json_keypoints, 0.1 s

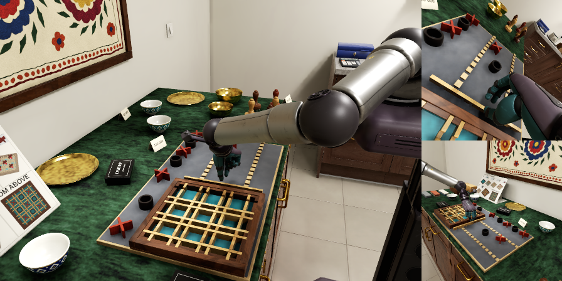R 501 13 64, 0 0 -100, 0 -100 0, 13, tips 15 33 124, 24 61 125, 6 61 125, -10 40 66, -21 39 59. Base. Camera 256 861 643, 28 -84 -46, -95 -32 -1
{"arm": {"points": [501.1, 13.1, 184.3, 500.5, 29.8, 64.4, 500.6, -3.1, 64.3], "thumb": [14.9, 32.9, 124.2], "index": [24.1, 60.9, 125.3], "middle": [6.3, 60.8, 125.2], "ring": [-9.7, 40.3, 65.9], "little": [-21.3, 39.1, 59.4]}, "base": [0.0, 0.0, 0.000]}

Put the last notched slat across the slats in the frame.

{"arm": {"points": [500.9, 13.6, 179.8, 500.4, 30.5, 59.9, 500.5, -2.8, 59.8], "thumb": [14.9, 32.2, 124.4], "index": [24.1, 61.0, 125.2], "ring": [-9.7, 40.5, 65.9], "little": [-20.9, 39.3, 59.0]}, "base": [0.0, 0.2, 0.000]}
